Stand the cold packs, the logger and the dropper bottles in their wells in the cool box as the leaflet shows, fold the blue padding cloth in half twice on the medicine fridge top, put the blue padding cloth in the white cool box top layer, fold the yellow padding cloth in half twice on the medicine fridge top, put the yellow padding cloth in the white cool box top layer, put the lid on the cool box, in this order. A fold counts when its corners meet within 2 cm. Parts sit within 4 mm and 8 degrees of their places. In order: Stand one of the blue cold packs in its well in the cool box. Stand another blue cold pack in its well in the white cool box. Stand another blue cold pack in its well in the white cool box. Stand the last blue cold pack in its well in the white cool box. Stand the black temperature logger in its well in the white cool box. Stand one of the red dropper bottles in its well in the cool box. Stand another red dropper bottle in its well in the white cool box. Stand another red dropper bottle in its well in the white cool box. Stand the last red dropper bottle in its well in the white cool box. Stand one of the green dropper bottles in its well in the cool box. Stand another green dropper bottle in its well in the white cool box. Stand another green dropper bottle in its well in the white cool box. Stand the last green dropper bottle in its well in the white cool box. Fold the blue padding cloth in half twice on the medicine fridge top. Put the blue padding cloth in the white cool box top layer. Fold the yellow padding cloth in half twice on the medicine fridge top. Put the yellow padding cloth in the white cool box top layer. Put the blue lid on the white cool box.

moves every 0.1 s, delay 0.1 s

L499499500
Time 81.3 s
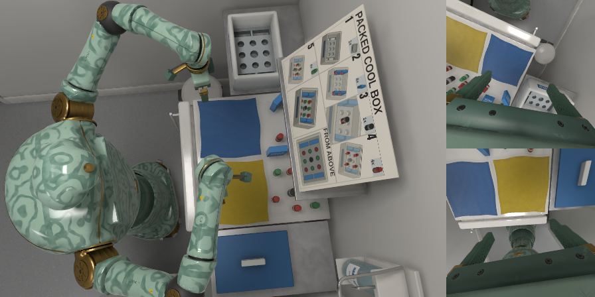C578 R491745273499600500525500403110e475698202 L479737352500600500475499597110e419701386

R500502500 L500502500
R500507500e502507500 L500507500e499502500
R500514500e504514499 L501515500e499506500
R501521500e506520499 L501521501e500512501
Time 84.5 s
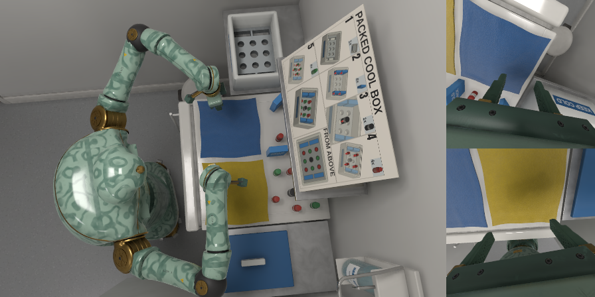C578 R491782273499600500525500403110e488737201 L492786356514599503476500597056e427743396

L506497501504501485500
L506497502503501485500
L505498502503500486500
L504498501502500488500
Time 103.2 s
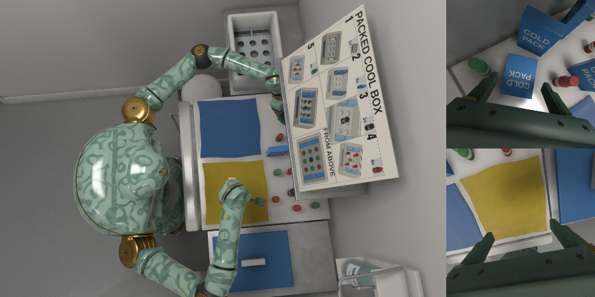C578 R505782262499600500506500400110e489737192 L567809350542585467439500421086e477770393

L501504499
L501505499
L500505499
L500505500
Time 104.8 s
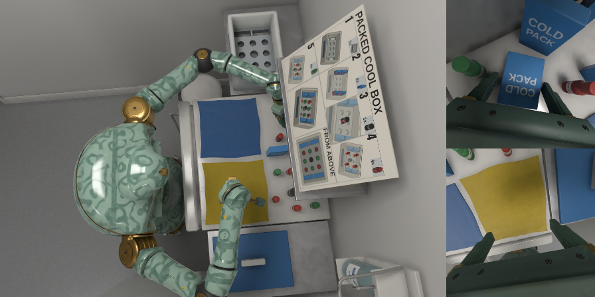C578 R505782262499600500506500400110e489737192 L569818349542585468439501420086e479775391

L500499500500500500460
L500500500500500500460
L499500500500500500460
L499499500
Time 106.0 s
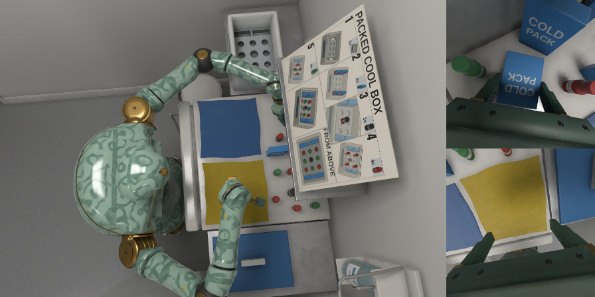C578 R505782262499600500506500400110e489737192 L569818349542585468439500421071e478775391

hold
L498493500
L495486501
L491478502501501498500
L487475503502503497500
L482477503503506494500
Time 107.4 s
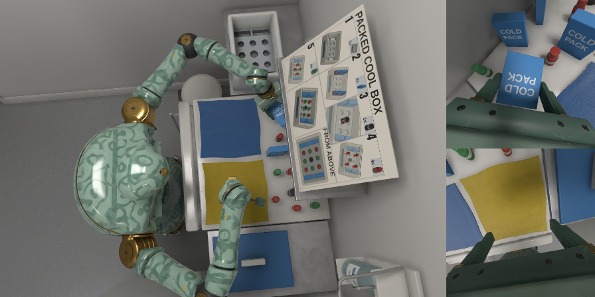C578 R505782262499600500506500400110e489737192 L556803351554578470422533447071e465769403

L494496500510513491500
L494496500509513491500
L494496500509513491500
L494496500509514490500
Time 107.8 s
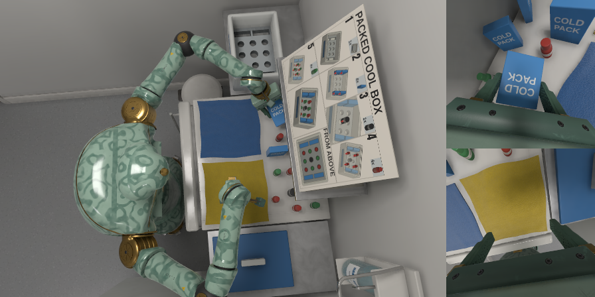C578 R505782262499600500506500400110e489737192 L553801351558576470419550468071e461769405

L494496501509514490500
L495497500510513491500
L495497500510513491500
L496498500511512491500
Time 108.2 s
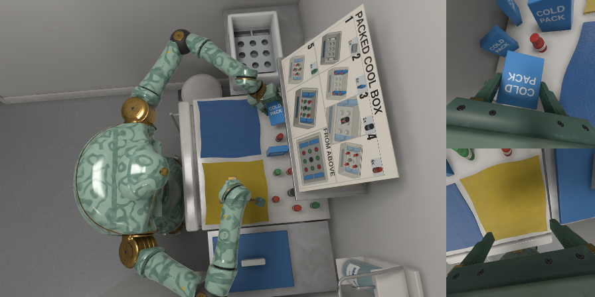C578 R505782262499600500506500400110e489737192 L551800351562572469423563492071e458769408

L495498500512512491500
L496498500512512492500
L496498501512511492500
L497499501512511491500
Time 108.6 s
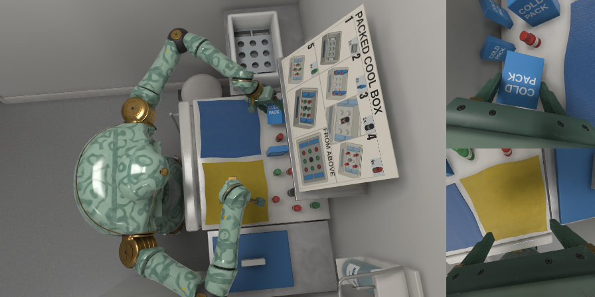C578 R505782262499600500506500400110e489737192 L550800351565569470431571514071e456769409

L497499500512512491500
L497499500512512492500
L497499500513511492500
L497499500512511491500
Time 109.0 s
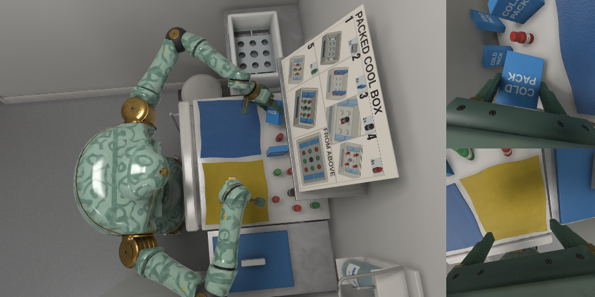C578 R505782262499600500506500400110e489737192 L549800351569567471446574541071e454770410

L498499500512511491500
L498500500512511491500
L498500500513512491500
L497501501512512492500
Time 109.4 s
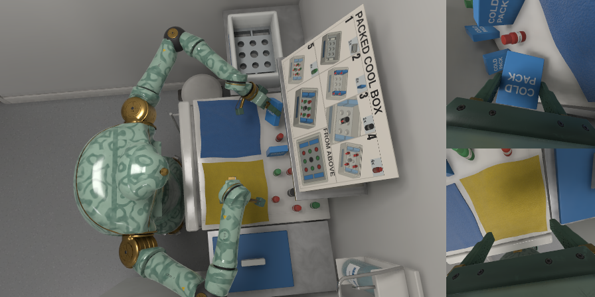C578 R505782262499600500506500400110e489737192 L548800351572563471464570562071e452770411

L497500500512511492500
L497501500513510492500e495496502
L498501500514510492500
L498502501514510492500
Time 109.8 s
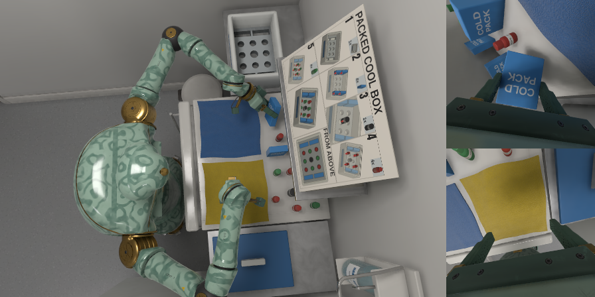C578 R505782262499600500506500400110e489737192 L547801351575560471483559579071e450770411

L498502501514510492500
L498503501514510493500
L497502500514510493500
L497503500514510492500
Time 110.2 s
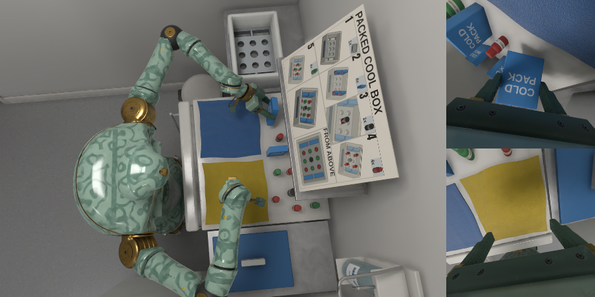C578 R505782262499600500506500400110e489737192 L547802351577558472501542591071e449770412

L498503501514510492500
L498504501514510493500
L498503500514510493500
L498502500513509493500
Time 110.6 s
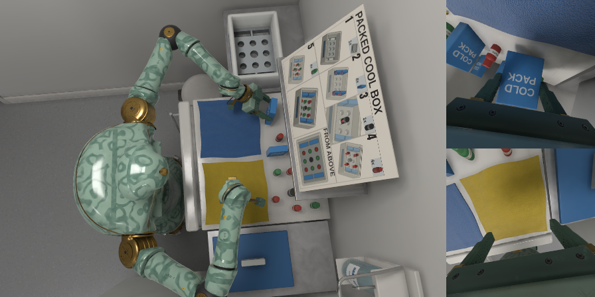C578 R505782262499600500506500400110e489737192 L546804351579555473518521596071e448770412

L498502501511508494500
L499502500508506496500
L499501500505504497500
hold
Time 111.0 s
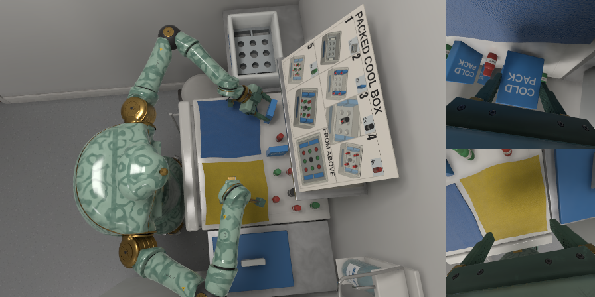C578 R505782262499600500506500400110e489737192 L546805352580554473531503595071e447771413

hold
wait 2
L499500500
L499501500
L499501500
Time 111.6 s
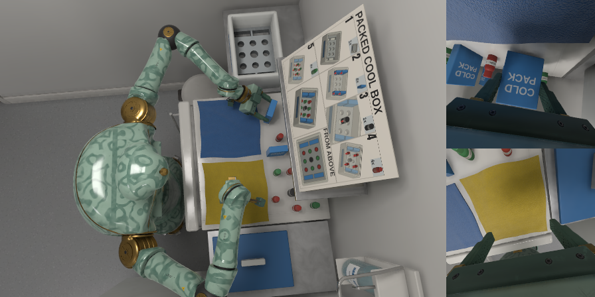C578 R505782262499600500506500400110e489737192 L545806352580553472532501595071e447771413

L500501500
L500501500
L499501500
L499502500
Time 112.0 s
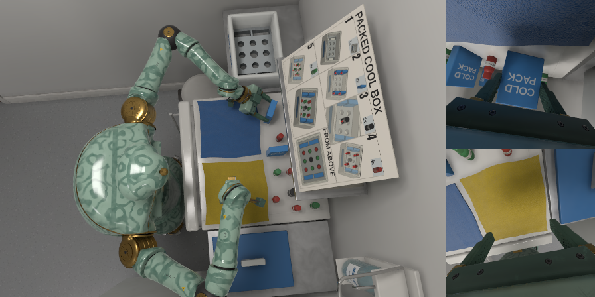C578 R505782262499600500506500400110e489737192 L546807352580553472532501595071e447771413

hold
L499501499
L499502499
hold
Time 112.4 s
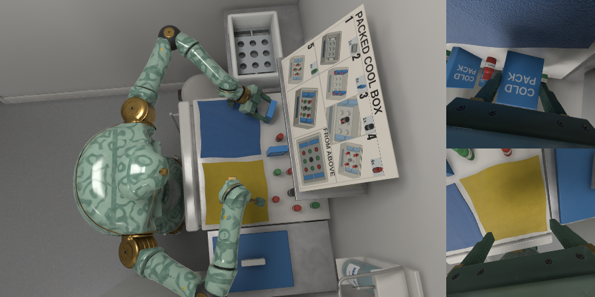C578 R505782262499600500506500400110e489737192 L546807352580553472532501595071e447771413

L499499500
hold
L499499500500500500500
hold
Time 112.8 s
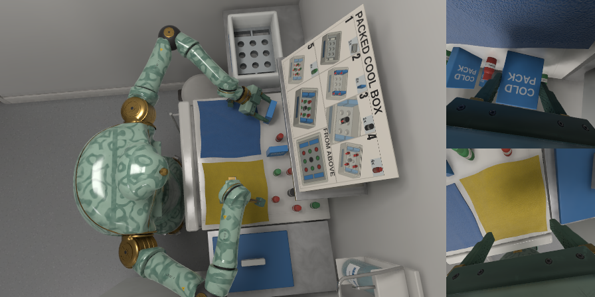C578 R505782262499600500506500400110e489737192 L545807351580553472532501595071e447772413

hold
hold
L500499500500500500520
hold
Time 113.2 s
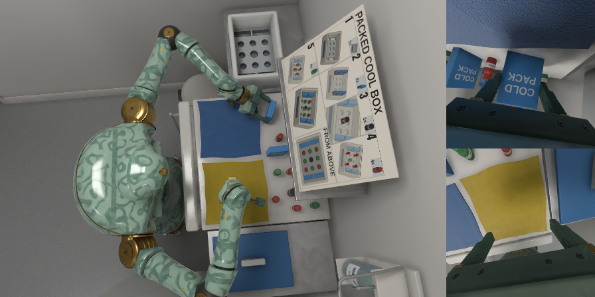C578 R505782262499600500506500400110e489737192 L545807351580553472532500595071e447772413

hold
hold
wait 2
L493497502
L486495503
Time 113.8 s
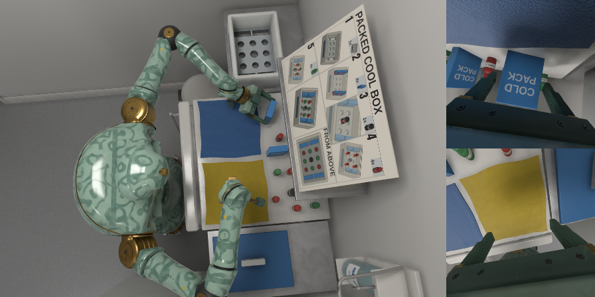C578 R505782262499600500506500400110e489737192 L545807352580553472532500595091e447772413

L480492504
L478491504498498501500
L483493502495493503500
L491495498491488505500
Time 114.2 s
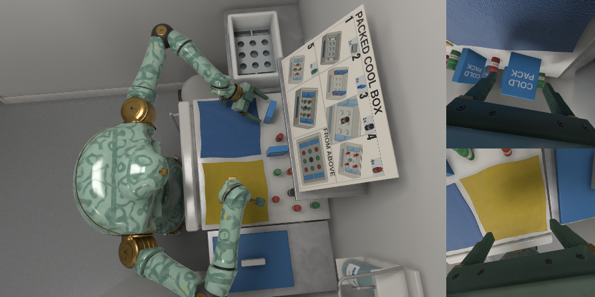C578 R505782262499600500506500400110e489737192 L537804353581553473530503595091e440772415

L496496495489486506500
L497496495489485506500
L496496495489485506500
L496495495488485506500
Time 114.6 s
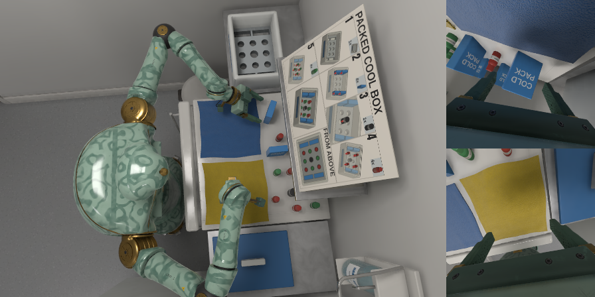C578 R505782262499600500506500400110e489737192 L535803352581556482509519598091e442771415

L496495495489486505500
L496496495489486505497
L496496494489485506500
L497497494489485506496
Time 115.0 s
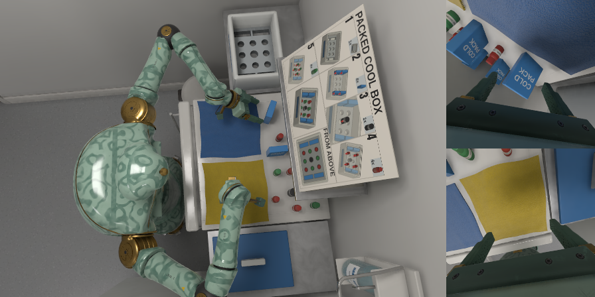C578 R505782262499600500506500400110e489737192 L534801349579560489486536592088e446770413

L497497495489486506500
L496497495489486506497e511493495
L496497496489485505500e511492494
L497497495489485504496
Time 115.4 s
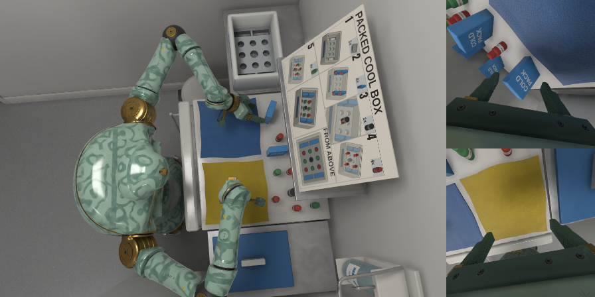C578 R505782262499600500506500400110e489737192 L533800347576565495464548580081e451768411

L498497495489485503500
L498497496489485501497
L499497497489484500500
L499497497489484500496
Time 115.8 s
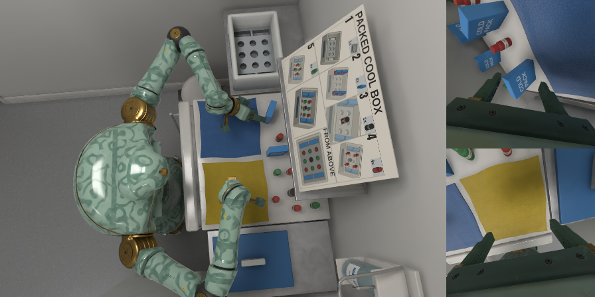C578 R505782262499600500506500400110e489737192 L532799346574567500448558563074e456766408

L499498497489484500500
L499498497490484500497
L499498497490484500500
L499498497489484500496
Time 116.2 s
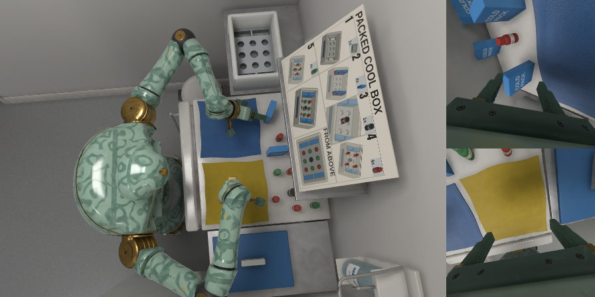C578 R505782262499600500506500400110e489737192 L532799344574568506436566540067e460765406

L499499497489484500500
L499499497489484500496
L499499497489484500500
L499498497489484500500
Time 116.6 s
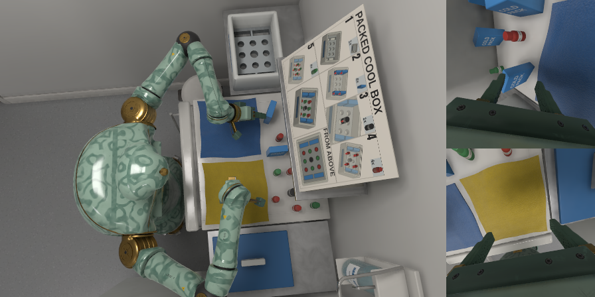C578 R505782262499600500506500400110e489737192 L532798343571569513430571509059e465765403

L499498497490484500500
L498499497490484501500
L498499497489484501500e507494493
L499499497489484500500e506490492
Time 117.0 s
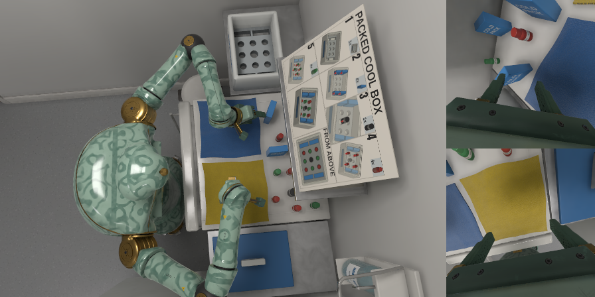C578 R505782262499600500506500400110e489737192 L532798342567572518430569481059e469764399

L499499497490484500500e506489492
L499499497490485500500e505489492
L499499497489484500500
L499499497489484500500
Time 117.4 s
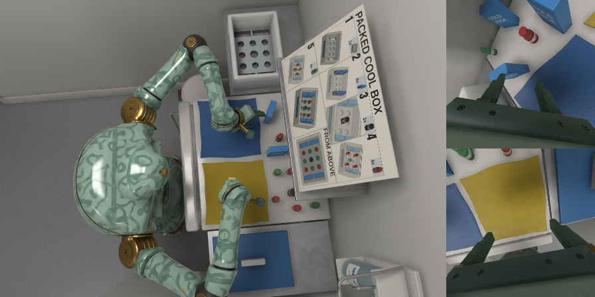C578 R505782262499600500506500400110e489737192 L532798341562575522438564455059e471760396

L500499497491484498500e506492491
L501499497492483497500e505484489
L500498497493482496500e505482488
L500499498493482496500e505483487
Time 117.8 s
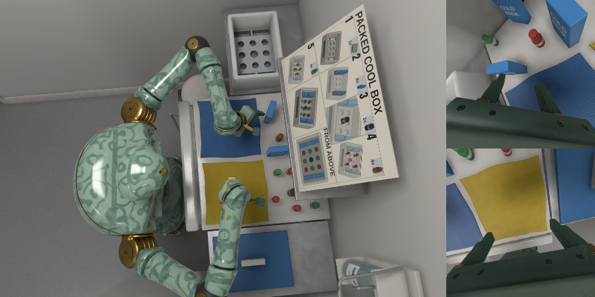C578 R505782262499600500506500400110e489737192 L532798339559577525451559435059e474756393

L501499499493482496500
L501500498493483497500e506491489
L501500497493483497500
L500499497493482496500e506490488
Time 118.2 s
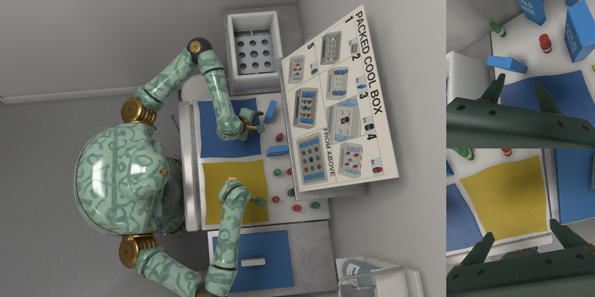C578 R505782262499600500506500400110e489737192 L533798339555577533476552418059e476751388

Re500499501 L500499498493482496500e504488487
L501499498493483496500
L501501497493483497500
L501500497493482497500e506498490
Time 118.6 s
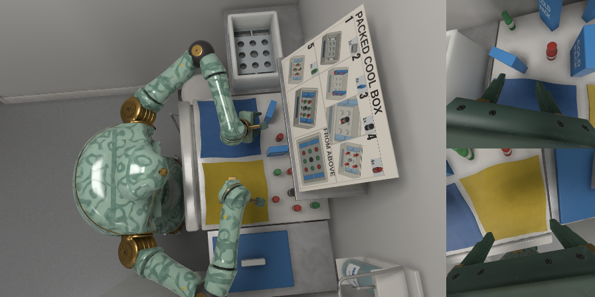C578 R505782262499600500506500400110e488736192 L533798338550578538501544410059e478747383

L500500497493482496500e504494490
L500500497493483496500
L500500497493483497500
L501500497493482497500
